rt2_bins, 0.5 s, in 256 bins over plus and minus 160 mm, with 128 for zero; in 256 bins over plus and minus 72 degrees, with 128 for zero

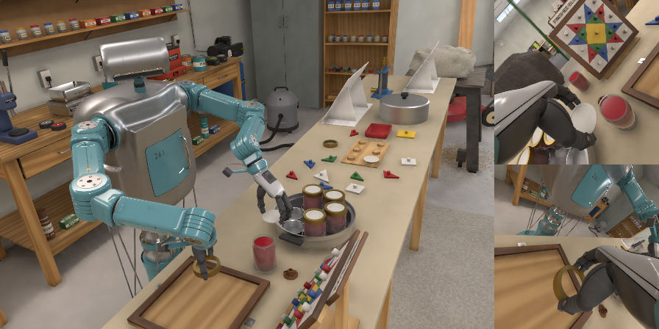R 500 -320 133, 0 1 -100, -49 87 1, 66, tips 15 6 125, 24 87 125, 6 87 125. L 580 -71 156, 0 1 -100, -98 22 1, 63, tips 15 -8 124, 24 -86 125, 7 -85 125. Base. Camera 1038 -963 818, -46 77 -44, 88 48 -8

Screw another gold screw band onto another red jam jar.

0 128 128 128 128 128 128 120 128 128 128 128 128 128 128 128 128 131 115 127 128 128 124 98 128 128 128 128 128 128 128 128 128 128 128 128
